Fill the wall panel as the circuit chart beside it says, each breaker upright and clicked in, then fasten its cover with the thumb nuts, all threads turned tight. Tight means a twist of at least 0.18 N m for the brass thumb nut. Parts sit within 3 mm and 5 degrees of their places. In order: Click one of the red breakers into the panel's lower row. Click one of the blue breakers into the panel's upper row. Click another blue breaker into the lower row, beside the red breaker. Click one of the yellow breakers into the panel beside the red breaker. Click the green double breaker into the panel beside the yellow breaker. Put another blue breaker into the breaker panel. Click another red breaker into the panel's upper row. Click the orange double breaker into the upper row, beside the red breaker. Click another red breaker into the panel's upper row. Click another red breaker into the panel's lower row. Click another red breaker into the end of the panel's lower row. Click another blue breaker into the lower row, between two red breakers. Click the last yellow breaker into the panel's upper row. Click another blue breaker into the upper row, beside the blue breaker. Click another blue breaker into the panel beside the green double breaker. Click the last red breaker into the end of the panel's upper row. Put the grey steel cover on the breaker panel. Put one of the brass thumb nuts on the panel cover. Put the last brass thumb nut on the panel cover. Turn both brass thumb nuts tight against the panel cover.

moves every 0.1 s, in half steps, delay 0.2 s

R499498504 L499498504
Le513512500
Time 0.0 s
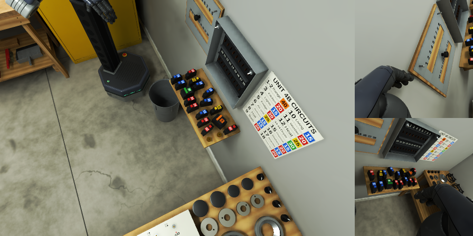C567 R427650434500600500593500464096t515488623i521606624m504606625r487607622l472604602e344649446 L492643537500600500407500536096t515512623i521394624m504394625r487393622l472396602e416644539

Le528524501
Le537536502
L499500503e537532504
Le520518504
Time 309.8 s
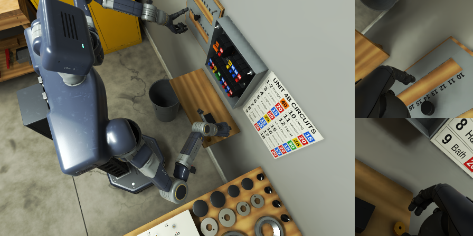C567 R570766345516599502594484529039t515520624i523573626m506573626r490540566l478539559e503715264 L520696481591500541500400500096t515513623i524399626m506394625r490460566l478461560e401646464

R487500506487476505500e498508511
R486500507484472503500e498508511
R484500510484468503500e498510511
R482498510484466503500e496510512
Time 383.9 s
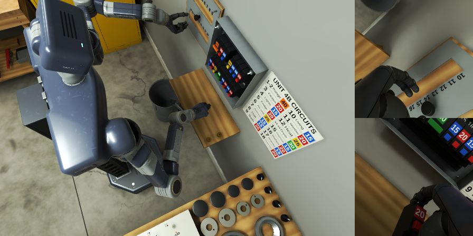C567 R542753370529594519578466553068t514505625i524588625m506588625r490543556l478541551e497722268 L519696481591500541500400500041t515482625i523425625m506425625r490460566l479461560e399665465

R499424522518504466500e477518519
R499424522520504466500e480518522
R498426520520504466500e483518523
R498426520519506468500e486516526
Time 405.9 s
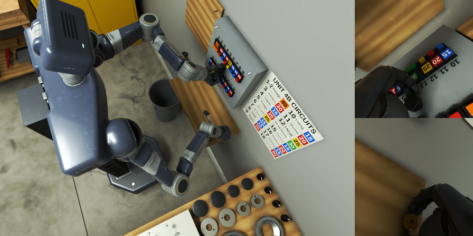C567 R572778344500600500597500525039t515520624i524574626m506574625r490540567l478539559e505717271 L562697400590501543502400500042t515481624i523425626m506425626r490459562l479462557e474670438

L450500479r500500502e499494503
L443498477l500499501
L461498486
Ll500500501
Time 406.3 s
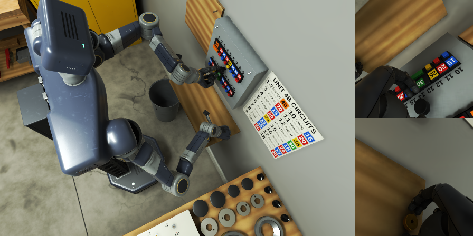C567 R572778345500600500597500525039t515520624i524574626m506574625r490540567l478539559e505718271 L553697397591501542502400500039t515480624i523426625m506426626r490460565l478461558e474670438

hold
hold
hold
L496498499
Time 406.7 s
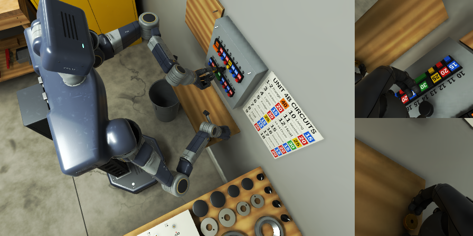C567 R572778345500600500597500525039t515520624i524574626m506574625r490540567l478539559e505718271 L550697396590501543502400500039t515480624i523426625m506426626r490460566l478461559e474670439

Rt500508500i500491500m500492500
Rt500502500i500498500m500499500r500500499
Rt501508499i499496499m500496499r500500498l501500499
Rt500503500i500494500m500495500r500500499l501500500
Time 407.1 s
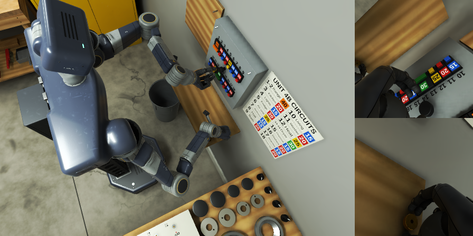C567 R572778344500600500597500525032t515523624i524570626m506571625r490540567l478539559e505718271 L550697395590502543502400500039t515480624i523426625m506426626r490460566l478461559e474670439

Ri500495500m500496500
Rt500502501m500496501r500500501l500500501
Rt500503500i500497500m500496500
Rt500504500
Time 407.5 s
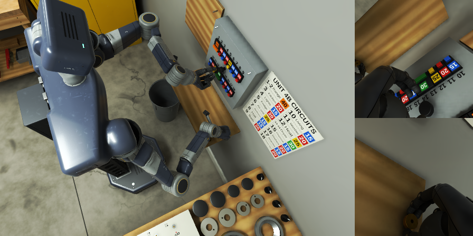C567 R572778345500600500597500525024t515527624i524565626m506566625r490540565l479539559e505718271 L550697395590502543502400500039t515480624i523426625m506426626r490460566l478461559e474670439

Rt500505499i500497499m500498499r500500499
Rt501513497i499494498m500496498r500500497l500500498
Rt502520493i498491496m500492496l501500497
Ri498491497r500500497
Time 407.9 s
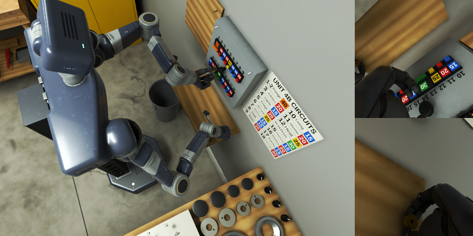C567 R572778345500600500597500525022t515528625i524564625m506565625r490540566l479539560e505718271 L550697395590502543502400500039t515480624i523426625m506426626r490460566l478461559e474670439

Rt501519494i499490497m500490496r500500497l501501497
Ri499489497r500500497
Rr500500497l500500498
Rr500500497l500500498
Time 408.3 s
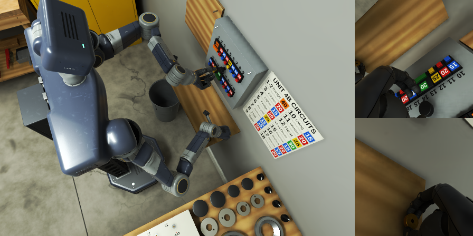C567 R572778344500600500597500525019t515530624i524563625m507564625r490540562l479540556e505718271 L550697395590502543502400500039t515480624i523426625m506426626r490460566l478461559e474670439

hold
Rt502519494r500501497l500501498
hold
R498490501499500503500 L490504501496496499500
R498476501498500507500r499501499l500501499 L479514505489488498500
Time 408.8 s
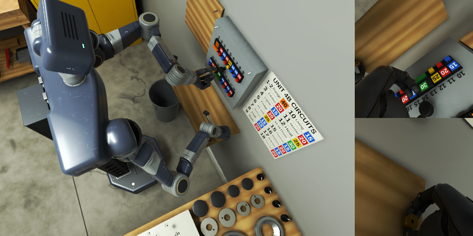C567 R572778345500600500597500525019t515529624i524563625m507564625r490540558l479540553e505718271 L550697395590502543502400500039t515480624i523426625m506426626r490460566l478461559e474670439

R496456501498500507500 L462530511477478495500
R495434504496500506500 L442546516464468494500
R487424506497500497500t503519494r500502499l500501499e521476493 L431556520458460494500
R481420507500500481500e503488484 L431560522456456494500
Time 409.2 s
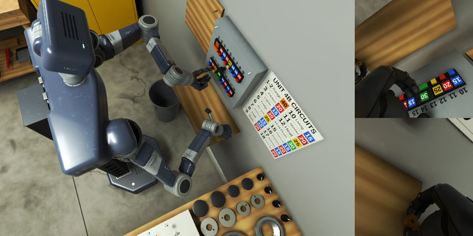C567 R572771344495600499597505524019t515529624i524563625m507564625r490541557l478541552e507716270 L544702397585506553499401513039t515480624i523426625m506426626r490460566l478461559e473674439

R477422506502500470500e487500481 L434562519453454493500
R474424509503498465500 L438560515455452492500
R474424509503498465500 L441558514455452492500
R474424511503500465500 L447558512457452492500
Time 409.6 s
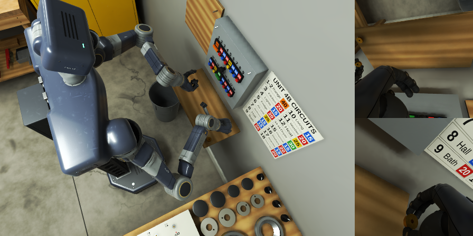C567 R569754346511599499596489525019t516529624i524563625m507564625r490543556l478542551e508713267 L529717402564525573484412544039t515480624i523426625m506426626r490460566l478461559e464689443

R476426510502500463500e492504496 L455556509456452490500
R476426510502500463500e497500497 L462552507456452488500
R475426509502500463500e497502499 L470548504457454485500
R474428509502498463500e499504503 L477544502456454483500
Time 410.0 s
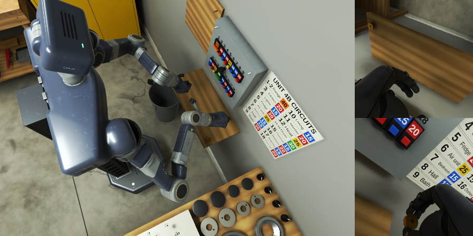C567 R565737348538592501589463525019t516529624i524563625m507564625r490543556l478542551e504715265 L517730405538548579459432561039t515480624i523426625m506426626r490460566l478461559e452705442

R476428510503498465500e503500503 L487540500455456482500
R481428511503496465500e507496502 L496536499455456482500
R488430513503494465500e509490497 L503532497455458480500
R494434515503490465500e512484492 L511526496454460478500
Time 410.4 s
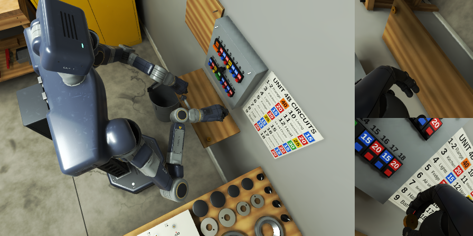C567 R561720351562579504576439524019t516529624i524563625m507564625r490543556l478542551e504715265 L513741405519570569430460560039t515480624i523426625m506426626r490460566l478461559e437718438

R501436515501486468500 L518522498454462478500
R503436514501484468500 L521518499454462478500
R503436516503484467500 L523514498452462477500
R503436516503484467500e516474484 L525510500450464477500
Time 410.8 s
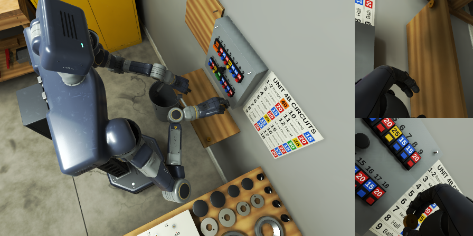C567 R561705354579560511555422529019t516529624i524563625m507564625r490543556l478542551e506712264 L516747404514588545410492543039t515480624i523426625m506426626r490460566l478461559e424727429

R504436518503484467500e518470485 L527508499450466479500
R504436518503484467500e514472487 L528508495452470483500
R503436516503484467500e512474487 L531510479462480488500
R503436516503484465500e513474489 L534512452477494493500
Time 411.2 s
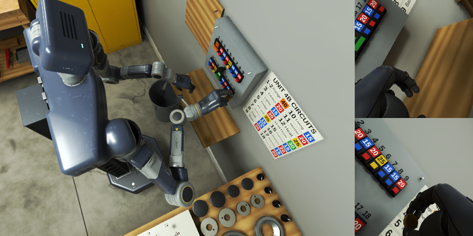C567 R563690359589539523530410532019t516529624i524563625m507564625r490543556l478542551e509706260 L522750403521597513403519515039t515480624i523426625m506426626r490460566l478461559e416734416

R506436517501484466500e516472492 L536516428489506498500
R508436516501484468500e517470494 L539518417496514501500
R510440516503486472500e519470500 L541520410501518502500
R517446517502488476500e522472509 L542518407501518502500
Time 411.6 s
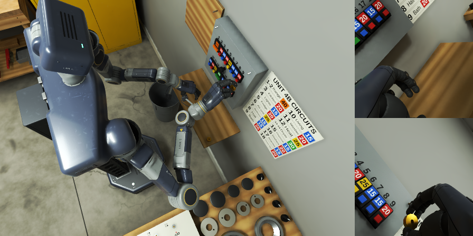C567 R564675363593515534503406533019t516529624i524563625m507564625r490543556l478542551e513700258 L531754390524597498403524509039t515480624i523426625m506426626r490460566l478461559e420734415

R519458517503492484500e523478511 L539518406501518504500
R519474512 L539518406501518504500
R511486507 L540520408501518502500
R503494501 L540520408501518502500
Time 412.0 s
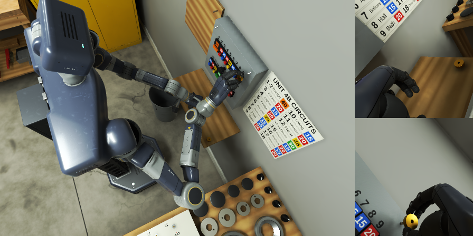C567 R569665367591500541486406531019t516529624i524563625m507564625r490543556l478542551e517694258 L540758369520598496405521522039t515480624i523426625m506426626r490460566l478461559e438729420

L538518408501518502500e581460472
R496498499499500498500 L537518411501518502500
R496498501 L533514425501516502500
L524510447500512500500
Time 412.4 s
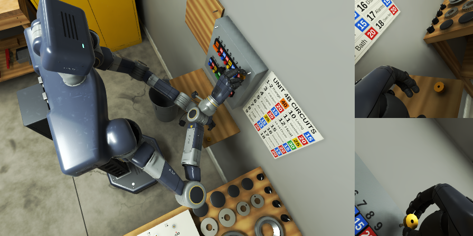C567 R570664367591500541486406531019t516529624i524563625m507564625r490543556l478542551e518693259 L550763348517598494408518535039t515480624i523426625m506426626r490460566l478461559e456721415

L512506473
L501502491500502500500
hold
hold
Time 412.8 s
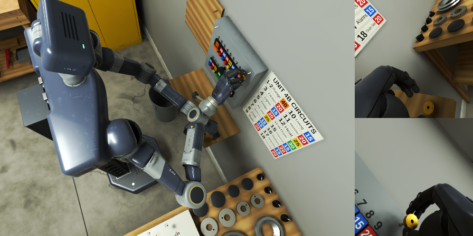C567 R570664367591500541486406531019t516529624i524563625m507564625r490543556l478542551e518693259 L554765338516599493411517542039t515480624i523426625m506426626r490460566l478461559e466716408

hold
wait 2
L498500501
Rt501520493i498491497m499492497
hold
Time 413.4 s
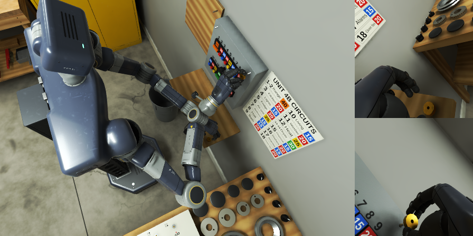C567 R570664367591500541486406531019t516529624i524563625m507564625r490543556l478542551e518693259 L555765338515599493411517542039t515480624i523426625m506426626r490460566l478461559e466716407

hold
L502518499506500511500
L508536497512502521500
L509540495512502523500
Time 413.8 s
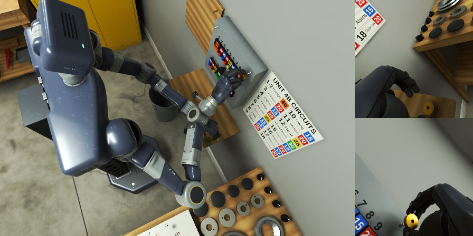C567 R570664367591500541486406531019t516530624i524563625m506564625r490543556l478542551e518693259 L555765338515599493411517542039t515480624i523426625m506426626r490460566l478461559e466716407

L507538495508500518500
L501530497
L496518501500500500500
L494508502499500496500
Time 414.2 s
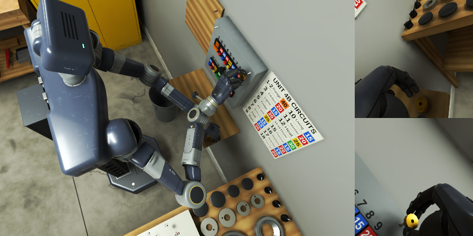C567 R570664367591500541486406531019t516530624i524563625m506564625r490543556l478542551e518693259 L556774337500600501410499543039t515480624i523426625m506426626r490460566l478461559e473710399

L497504503
L496502501
hold
hold
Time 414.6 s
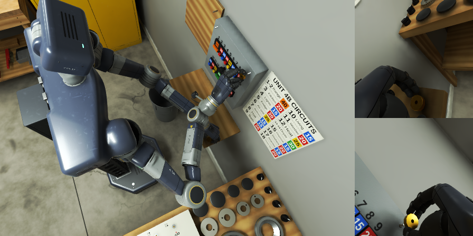C567 R570663367591500541486406531019t516530624i524563625m506564625r490543556l478542551e518693259 L556777337500600500410500543039t515480624i523426625m506426626r490460566l478461559e473710398

hold
hold
hold
hold
hold
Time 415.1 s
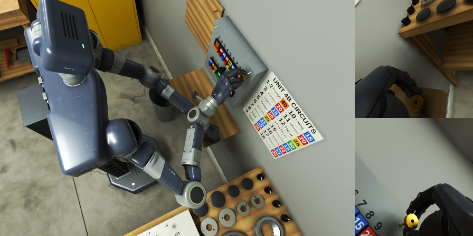C567 R570664367591500541486406531019t516530624i524563625m506564625r490543556l478542551e518693259 L556777337500600500410500543039t515480624i523426625m506426626r490460566l478461559e473710398

hold
Lt500492500i500508500m500509499
Lt500489500i500511500m500512499
Rt501519494m500491497 Lt500499500i500501500m500501500
Lt501493499i500503499m500503499r500500499l501499499
Lt501486496i499506498m500506498r500500497l501499497
Lt502479494i499511497m500511496
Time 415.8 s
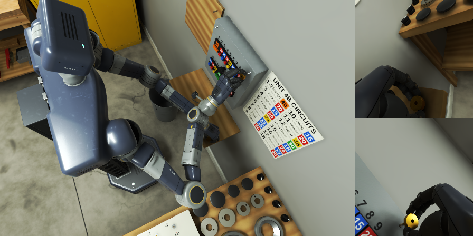C567 R570664367591500541486406531019t516530624i524563625m506564625r490543556l478542551e518693259 L556777337500600500410500543024t515473624i523434625m506435625r490460566l478461559e473710398

Lm500509497r500500497
Lr500500497l501500498
Li499509498l501499498
L496496501r500500497l500499498
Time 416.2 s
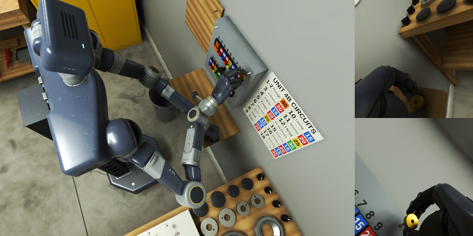C567 R570664367591500541486406531019t515530624i524563625m506564625r490543556l478542551e518693259 L556778337500600500410500543019t515469623i524434625m506436624r490460563l479460556e473710398

Lr500500497l500500498
hold
Lr500499497l500499498
hold
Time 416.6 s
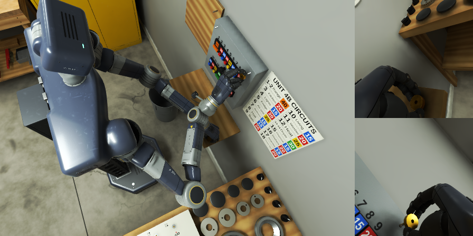C567 R570664367591500541486406531019t515530624i524563625m506564625r490543556l478542551e518693259 L556777337500600500410500543019t515469623i524435625m506436624r490460559l479460553e473710398

hold
L496486506501498502500r500499499l500499499
L492474513501496504500
L481466532504490499500e492502539
L470464553504482494500r500499499
L462468568502474489500
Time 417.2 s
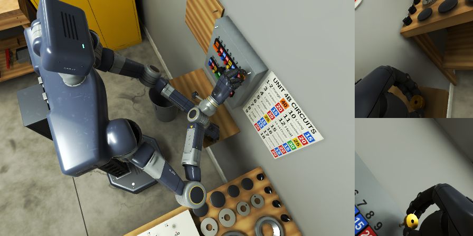C567 R570664367591500541486406531019t515530624i524563625m506564625r490543556l478542551e518693259 L556775338499600501409498542019t515469623i524435625m506436624r490458557l478458551e473710399

L459472576501470485500
L457474576502468482500
L459474576502468482500
L459476576502468482500e426540524
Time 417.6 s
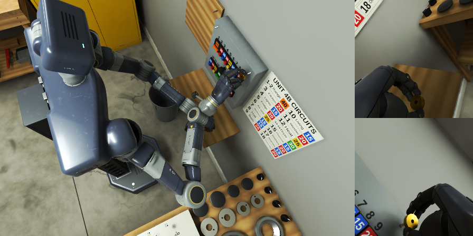C567 R570664367591500541486406531019t515530624i524563625m506564625r490543556l478542551e518693259 L549768352507600503403506525019t515469623i524435625m506436624r490457556l478458551e463717412

L459476578502468482500
L459476578502468482500
L459476576502468482500
L459476576502470482500
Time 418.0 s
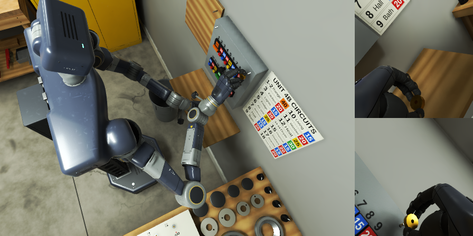C567 R570664367591500541486406531019t515530624i524563625m506564625r490543556l478542551e518693259 L541762369519598507402519501019t515469623i524435625m506436624r490457556l478458551e445727418

L460474575502470482500e417526469
L470462566503474478500e427520462
L480446553503480473500e435518453
L490430544504486469500e447514446
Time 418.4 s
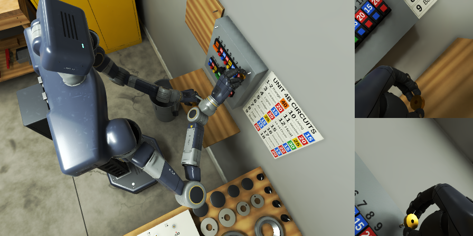C567 R570663367591500541486406531019t515530624i524563625m506564625r490543556l478542551e518693259 L533756387530594514408533478019t515469623i524435625m506436624r490457556l478458551e426734413

L498418537503492467500e457510443
L501414534503494465500e467506435
L501414534504492463500
L499414534504492463500
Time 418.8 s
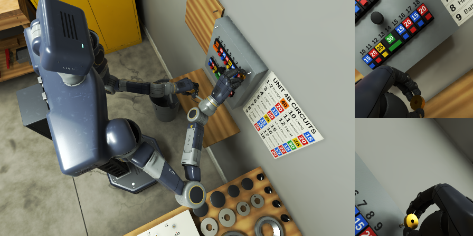C567 R570664367591500541486406531019t515530624i524563625m506564625r490543556l478542551e518693259 L531741397549585520421553469019t515469623i524435625m506436624r490457556l478458551e413737400

L499414534503492465500
L501416534503492465500
L502416535502492463500
L502416535502494463500
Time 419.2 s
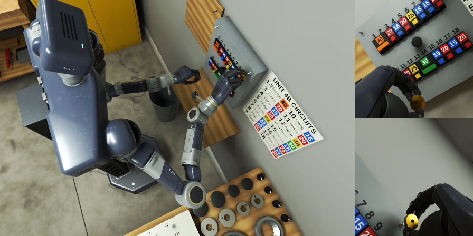C567 R570663367591500541486406531019t515530624i524563625m506564625r490543556l478542551e518693259 L533721405568568525440573467019t515469623i524435625m506436624r490457556l478458551e410738391

L501414534505494465500
L500414532505492465500
L503414533502492463500
L504416535502492463500
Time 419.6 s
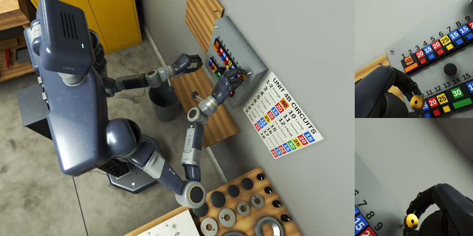C567 R570664367591500541486406531019t515530624i524563625m506564625r490543556l478542551e518693259 L534702412583547531463587466019t515469623i524435625m506436624r490457556l478458551e413737399

L504416535502492463500e543482563
L503416533502492463500e547478562
L505416532503492465500e549474557
L512426530503494472500t502485496i498510497m500507498
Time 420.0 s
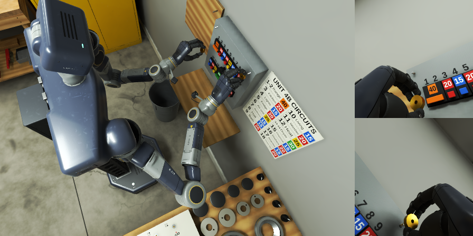C567 R570664367591500541486406531019t515530624i524563625m506564625r490543556l478542551e518693259 L536682420590522537490594467019t515469623i524435625m506436624r490457556l478458551e421735413

L518440528503496478500
L518460521
L515480514501498496500
L508492506
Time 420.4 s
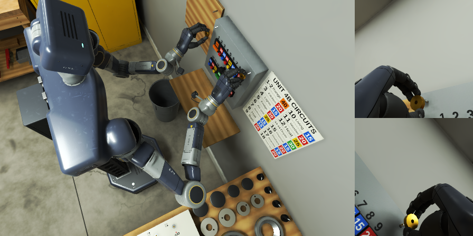C567 R570664367591500541486406531019t515530624i524563625m506564625r490543556l478542551e518693259 L539665427591501541513594469019t516470624i523435625m506436625r490457556l478458551e432729424

L500496500500500500500
hold
hold
Rt502519494m499490496
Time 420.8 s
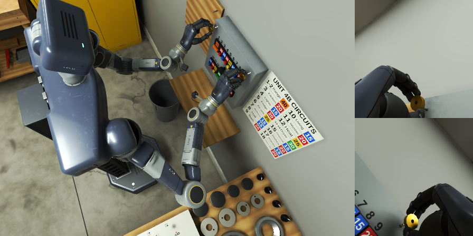C567 R570664367591500541486406531019t515530624i524563625m506564625r490543556l478542551e518693259 L542663429591500541514594469019t516470624i523435625m506437625r490457556l478458551e435727426

hold
L497500499
L497502499
hold
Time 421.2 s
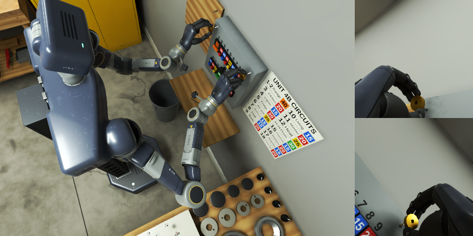C567 R570664367591500541486406531019t515530624i524563625m506564625r490543556l478542551e518693259 L542663428591500541514594469019t516470624i523435625m506437625r490457556l478458551e435727426

hold
hold
Lt501484495e503492516
Le507476540
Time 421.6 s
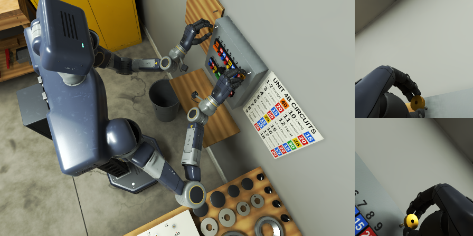C567 R570664367591500541486406531019t516530624i524563625m506564625r490543556l478542551e518693259 L542663428591500541514594469019t516470624i523435625m506437625r490457556l478458551e435727425

Le508464554
Le511458556
Le513452555
Le515446554
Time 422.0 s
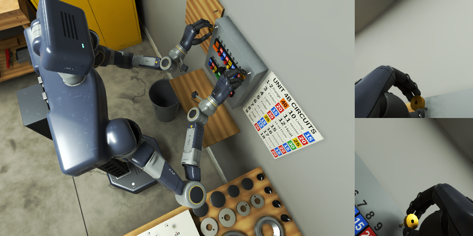C567 R570664367591500541486406531019t516530624i524563625m506564625r490543556l478542551e518693259 L542663428591500541514594469019t516470624i523435625m506437625r490457556l478458551e436722433

Le516442552
Le517438549
Le514450535
hold
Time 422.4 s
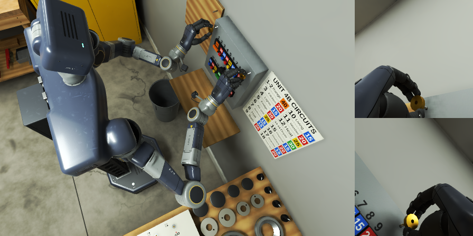C567 R570664367591500541486406531019t516530624i524563625m506564625r490543556l478542551e518693259 L542663428591499541515594469019t516470624i523435625m506437625r490457556l478458551e438711445

hold
hold
R503500503 L503500503
R511500507 L509500507
R511500507 L511500507
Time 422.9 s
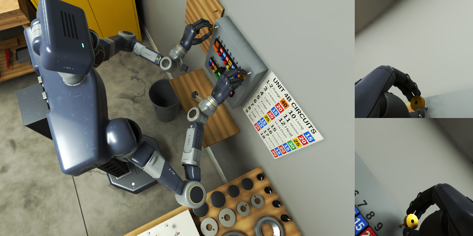C567 R570664367591500541486406531019t516530624i524563625m506564625r490543556l478542551e518693259 L542663428591500541514594469019t516470624i523435625m506437625r490457556l478458551e440705449

R508500506 L508500506
R506498504t501519494 L505498502
R505498502 L503498501
R505498502 L505498502
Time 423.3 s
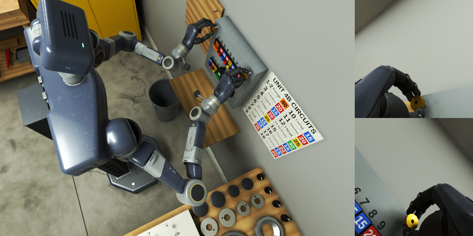C567 R573664369591500541486406531019t516530624i524563625m506564625r490543556l478542551e519693261 L544663430591500541514594469019t516470624i523435625m506437625r490457556l478458551e441704449

R503498503 L505498502t500484495i500509498
hold
hold
hold
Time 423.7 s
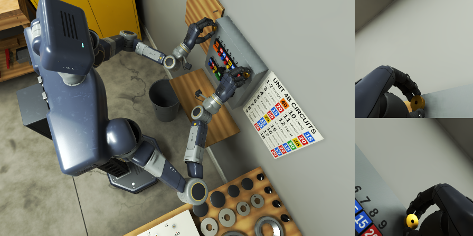C567 R574664370591500541486406531019t515530624i524563625m506564625r490543556l478542551e520693262 L546663430591500541514594469019t515470624i523435625m506436625r490457556l478458551e442704449

hold
hold
hold
Lt503484495i498508497m499507497
hold
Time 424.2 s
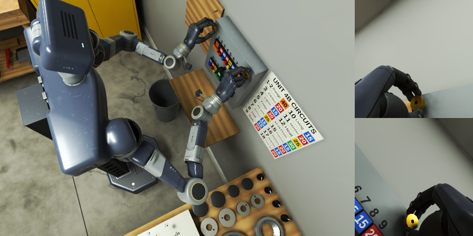C567 R574664370591500541486406531019t515530624i524563625m506564625r490543556l478542551e520693262 L546663430591500541514594469019t514470624i524436625m507436625r490457556l478458551e442704449

L496498499
hold
hold
L497498499e502508493
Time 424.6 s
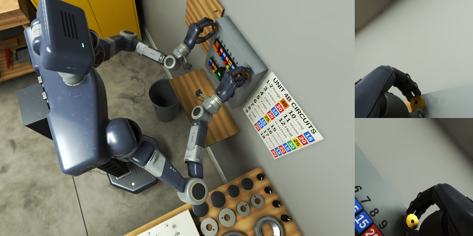C567 R574664370591500541486406531019t515530624i524563625m506564625r490543556l478542551e520693262 L546663430591500541514594469019t515470624i524435625m506437625r490457556l478458551e442704449

Le497530478
Le492548465
R497498499 Le491552456
Le492548454
